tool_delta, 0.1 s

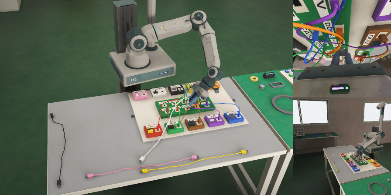R 250 1162 1434, -59 80 -14, 23 -1 -97, 15. Base. Camera 1241, 0 62 79, 100 0 0

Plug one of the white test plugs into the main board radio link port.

R503500503500501500485 B500500500
